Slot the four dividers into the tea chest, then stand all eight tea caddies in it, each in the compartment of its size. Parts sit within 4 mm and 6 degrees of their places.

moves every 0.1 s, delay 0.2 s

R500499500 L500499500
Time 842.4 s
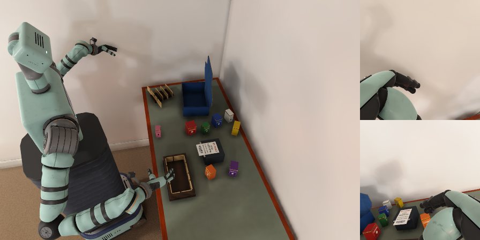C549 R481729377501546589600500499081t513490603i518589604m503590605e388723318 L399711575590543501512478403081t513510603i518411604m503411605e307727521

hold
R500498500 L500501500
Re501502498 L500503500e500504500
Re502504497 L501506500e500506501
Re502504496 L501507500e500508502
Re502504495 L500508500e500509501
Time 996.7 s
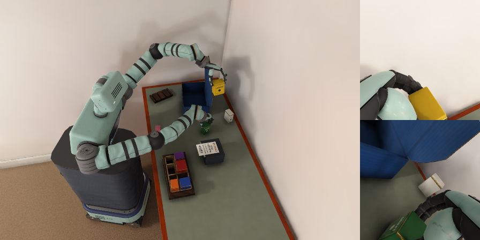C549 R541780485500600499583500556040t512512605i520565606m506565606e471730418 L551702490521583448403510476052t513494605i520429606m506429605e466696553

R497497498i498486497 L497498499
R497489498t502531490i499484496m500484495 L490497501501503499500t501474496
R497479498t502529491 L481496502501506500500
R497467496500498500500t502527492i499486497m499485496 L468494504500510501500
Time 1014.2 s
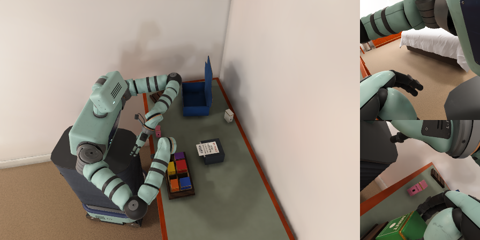C549 R482766429511599505474498596037t513513604i520563605m505562605e457735340 L442761429451587506511500599070t513502604i520420606m505420606e492721518

R499507500t501522495
R499507500
hold
hold
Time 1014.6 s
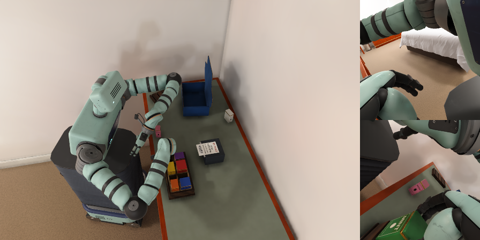C549 R482768429512599505474498596037t512513604i520563605m505562605e457736340 L442761429451587506511500599070t513502604i520420606m505420606e492721518

Rt503524495
hold
R500501500
R500497500
R499494500
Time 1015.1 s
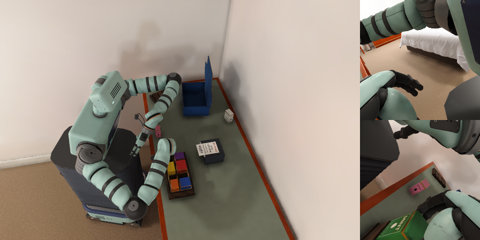C549 R482768429512599505474498596037t512513604i520563605m505562605e457737340 L442761429451587506511500599070t513502604i520420606m505420606e492721518

R499491500
hold
R498497501t502522495
hold
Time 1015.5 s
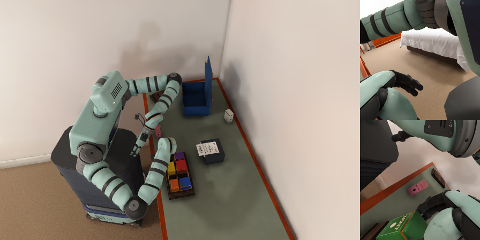C549 R482766429511599505474498596037t512513604i520563605m505562605e457735340 L442761429451587506511500599070t513502604i520420606m505420606e492721518

hold
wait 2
R498500500501501497500
R498502499501502495500
R498505499
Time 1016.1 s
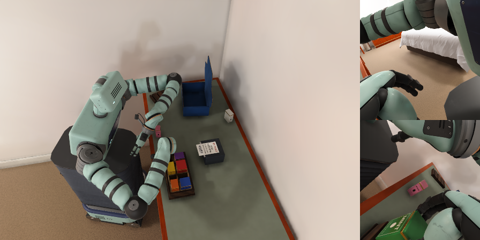C549 R482766429511599505474498596037t512513604i520563605m505562605e457735340 L442761429451587506511500599070t513502604i520420606m505420606e492721518

R499506500
R499506501
R499507500500501500500
hold
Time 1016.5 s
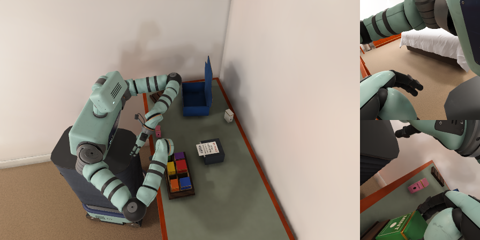C549 R482768429516599506475498597037t512513604i520563605m505562605e456737339 L442761428451587506511500599070t513502604i520420606m505420606e492721518

hold
R500505500
hold
Rt505523495
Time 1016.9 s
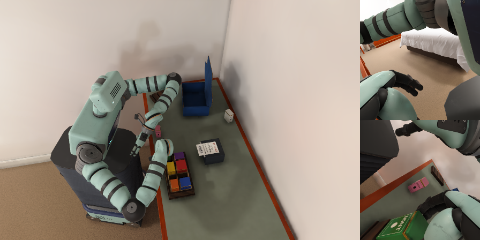C549 R482768429516598506476498597037t511513604i520562605m505562605e455737338 L442761429451587506511500599070t513502604i520420606m505420606e492721518

R500501500
R500497500
R499493500
R499491500
R498493501
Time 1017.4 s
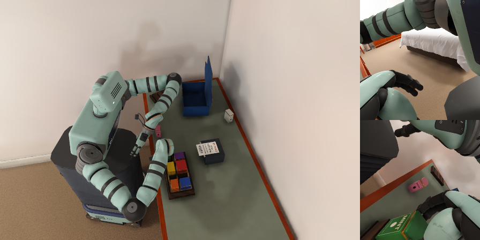C549 R482768429516599506476498597037t513513604i520563605m505562605e456737339 L442761429451587506511500599070t513502604i520420606m505420606e492721518

R498496501
hold
Rt501523495
hold
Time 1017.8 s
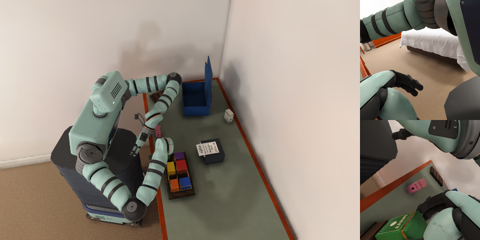C549 R482766429516599506476498597037t514513604i520563605m505562605e456735339 L442761429451587506511500599070t513502604i520420606m505420606e492721518

hold
R499500501501498498500t500522495m501490497
R498502501501497496500
R498505500
R499507500
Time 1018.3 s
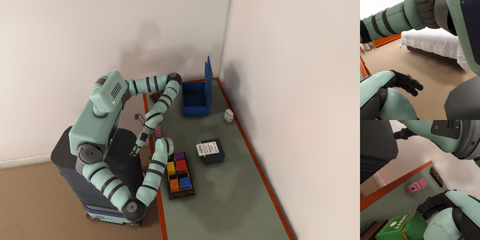C549 R482766429518598507474498597037t513513604i520563605m506562605e455736338 L442761429451587506511500599070t513502604i520420606m505420606e492721518

R499507500t502521496i498490498m499490497
R499506500
R499506500i499491498
Rt504522496
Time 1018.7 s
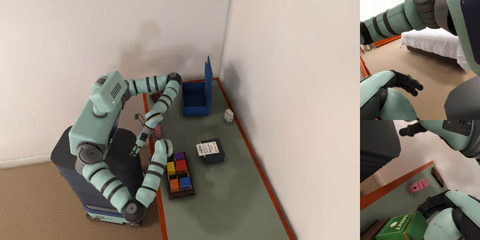C549 R482768429519598507473498596037t511513604i520562605m506562605e455738338 L442761429451587506511500599070t513502604i520420606m505420606e492721518

Rt505523495i499490498
Rt505525494m500489497
Rt505526494i499489498
R500501500t505527494m500488497
R500497501
R499494501t505526494
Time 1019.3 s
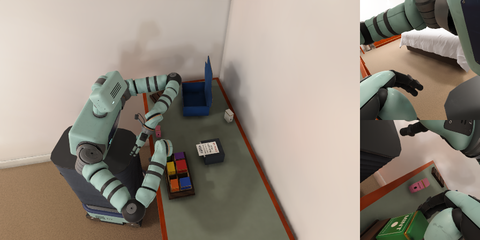C549 R482769429519598507473498596037t511513604i519562605m505562605e455738338 L442761429451587506511500599070t513502604i520420606m505420606e492721518

R499492500t504525494
R499493500t502523495i499489498m499489497
Rt501522495m499490497
Rt501521495i499490498
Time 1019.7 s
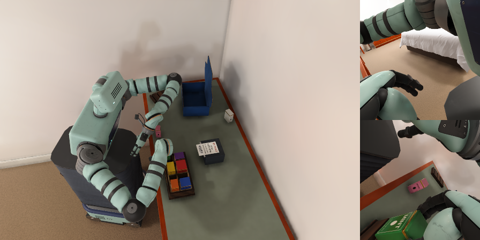C549 R482767429519598507473498596037t514513604i520563605m506562605e455737338 L442761429451587506511500599070t513502604i520420606m505420606e492721518

Rt501520496
Rt500520496m500491497
hold
R501499499
R505499496500500499500
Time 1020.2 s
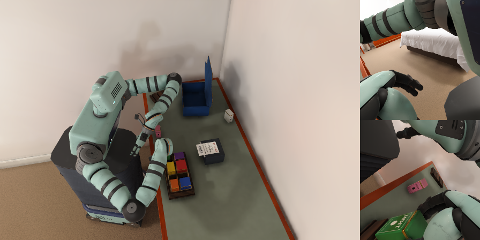C549 R482766429519598507473498596037t514513604i520563605m505562605e455736338 L442761429451587506511500599070t513502604i520420606m505420606e492721518

R507500493500499498500t501521495m500490497
R508500493499499498500
R506500495499500498500t501522495
R502501498
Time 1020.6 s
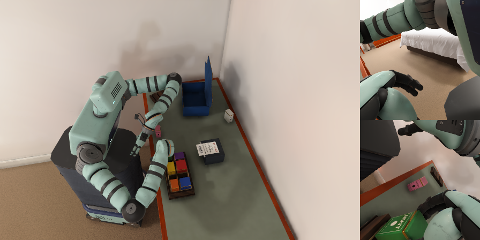C549 R484767427520598507473498596037t513513604i520563605m506562605e454737337 L442761429451587506511500599070t513502604i520420606m505420606e492721518

R500502500
R499504501
R499506501
R499506501
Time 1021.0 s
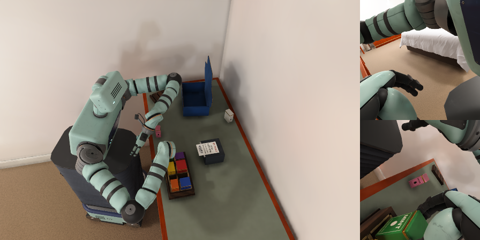C549 R486768425522597507473500596037t513513604i520563605m506562605e454737337 L442761429451587506511500599070t513502604i520420606m505420606e492721518

R499503500
R499500500
hold
hold
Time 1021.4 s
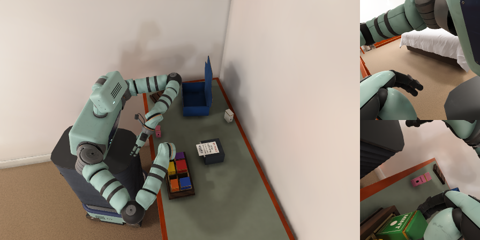C549 R486771425522597507473500596037t513513604i520563605m506562605e454739337 L442761429451587506511500599070t513502604i520420606m505420606e492721518

R499500501
R499502501
R499503501
R499503501
R498503500
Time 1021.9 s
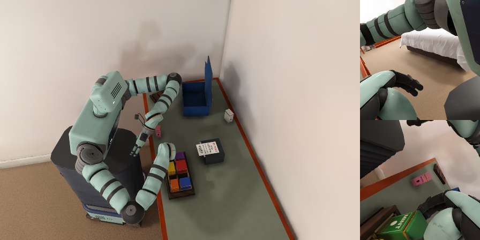C549 R486771425522597507473500596037t513513604i520563605m506562605e454740337 L442761429451587506511500599070t513502604i520420606m505420606e492721518

R498503500
R499503501
R499504501
R499504501
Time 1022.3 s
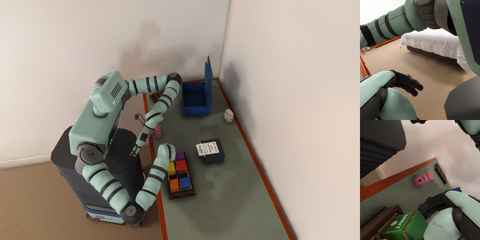C549 R486774425522597507473500596037t513513604i520563605m506562605e453741337 L442761429451587506511500599070t513502604i520420606m505420606e492721518

R499503501
R499503500
R499503500
R499503501
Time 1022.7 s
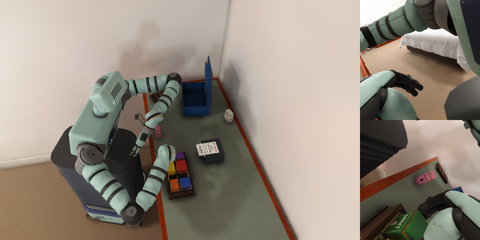C549 R486776425522597507473500596037t513513604i520563605m506562605e453743337 L442761429451587506511500599070t513502604i520420606m505420606e492721518

R499504501
R499505500
R499505500
R500505500
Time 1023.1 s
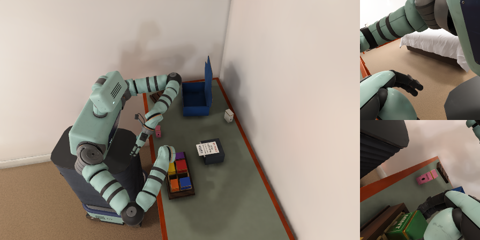C549 R486778426522597506473500596037t513513604i520563605m506562605e453744337 L442761429451587506511500599070t513502604i520420606m505420606e492721518

hold
R500499500500500500500
hold
Rt500521496m499489497
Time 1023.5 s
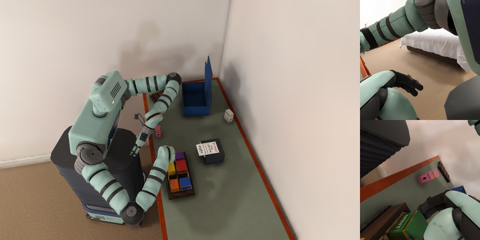C549 R486778426522597505473501596037t513513604i519563605m506562605e453744337 L442761429451587506511500599070t513502604i520420606m505420606e492721518

hold
hold
hold
hold
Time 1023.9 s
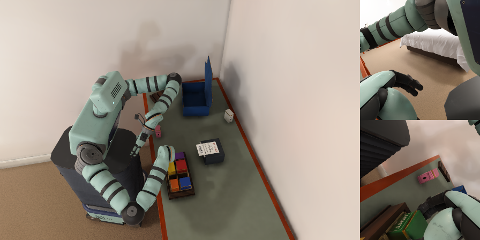C549 R486778426523597505474501596037t513513604i519563605m505562605e453744337 L442761429451587506511500599070t513502604i520420606m505420606e492721518

hold
R500499500501499501500t500510499i500495500m500495499
Rt500500499i500499500m500499500
R499500501t500499500i500501500m500501500
R499500501501500500500t500498500i500501500m500501500
Rt500498500i500502500m500502500
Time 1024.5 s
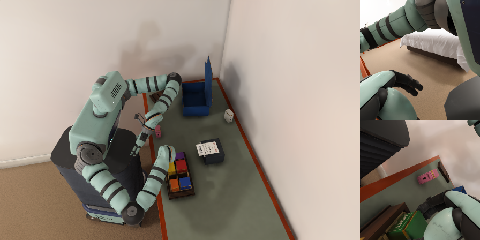C549 R486778426522597505473501596038t513513605i520564606m505563606e453744337 L442761429451587506511500599070t513502604i520420606m505420606e492721518

Rt500497500i500503500m500503500
Rt500495500i500504500m500505500
hold
hold
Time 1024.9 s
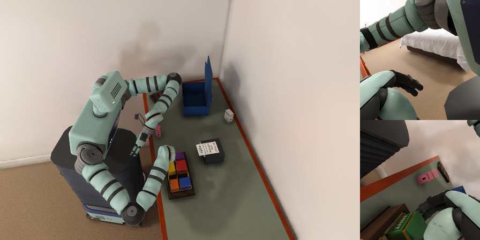C549 R486778426522597506473500596042t513512604i520566606m505566606e453744338 L442761429451587506511500599070t513502604i520420606m505420606e492721518

R499492500
R499482499t500494500i500501500m500501500
R499469499501502499500t500490499i500507499m500507499
R501460498501505497500t500485499i500511500m500511500
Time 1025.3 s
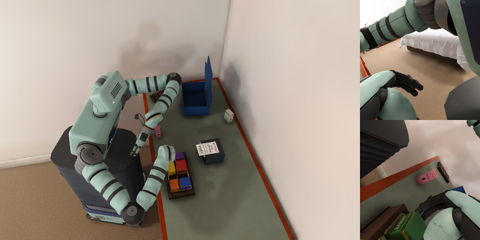C549 R486777426522597506473500596048t513509605i520569606m505569606e453743337 L442761429451587506511500599070t513502604i520420606m505420606e492721518

R509463487501508496500t500491500m500509500
R519473473501510496500t500497500m500505500
R526486464501510495500t500502500
R529495460501509495500
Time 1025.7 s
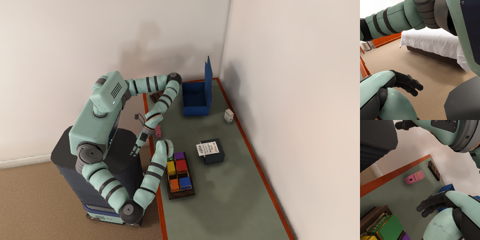C549 R488762423526596505480500598070t513496604i520579606m505579606e452734335 L442761429451587506512500599070t513502604i520420606m505420606e492721518

R530498459500510495500
R530499459499510495500
R529499460499510494500
R529499460499510494500
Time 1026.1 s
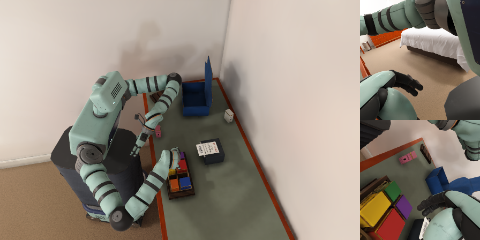C549 R501759406533594502495499600070t513498604i520580606m505580606e444732328 L442761428451587506511500599070t513502604i520420606m505420606e492721518

R530499460499510495500
R530500460499510495500
R530500460499510494500
R530500460499510494500
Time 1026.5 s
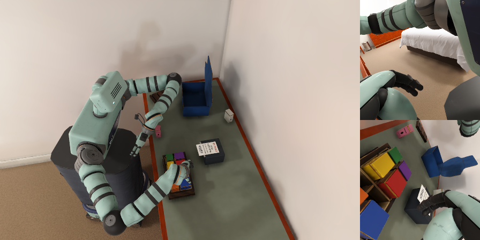C549 R515759387540592496510499599070t513498604i520580606m505580606e439733325 L442761428451587506511500599070t513502604i520420606m505420606e492721518

R530500461498510495500
R530501461498511495500
R530502461498511494500
R530503461497510494500
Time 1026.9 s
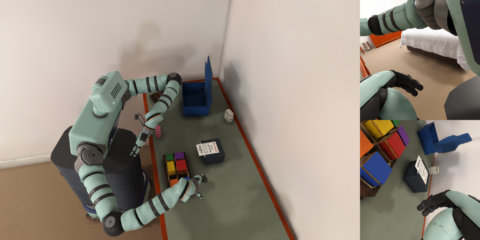C549 R529760368546588489525499597070t513498604i520580606m505580606e439735325 L442761428451587506511500599070t513502604i520420606m505420606e492721518

R530506461497510495500
R530509463497510495500
R528513466497510495500
R524516469497509495500
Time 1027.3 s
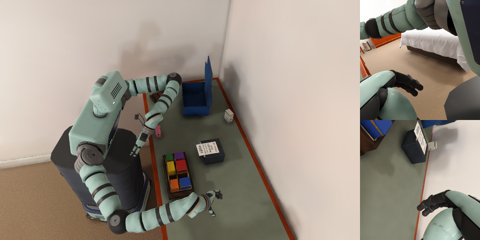C549 R543762349550584479540499592070t513498604i520580606m505580606e443738328 L442761428451587506511500599070t513502604i520420606m505420606e492721518

R517514478497507496500
R511509488498505497500
R505503496
hold
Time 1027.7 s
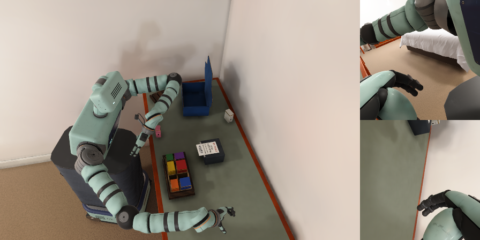C549 R554769335551580470551499586070t513498604i520580606m505580606e449741333 L442761428451587506511500599070t513502604i520420606m505420606e492721518

hold
hold
hold
hold
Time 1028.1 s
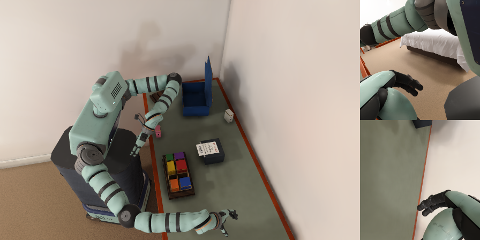C549 R556770333552579468553499585070t513498604i520580606m505580606e450742334 L442761428451587506511500599070t513502604i520420606m505420606e492721518

hold
R499497502
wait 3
B500499502
B499498508
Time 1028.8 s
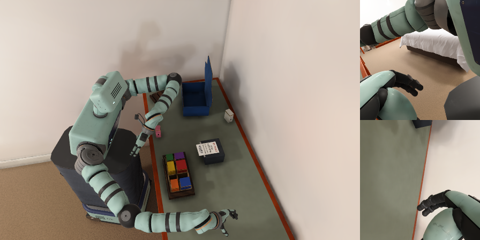C549 R556770334552579468553499585070t513498604i520580606m505580606e451742334 L442761428451587506511500599070t513502604i520420606m505420606e492721518

B499496518
B498493527
B498490535
B497488544
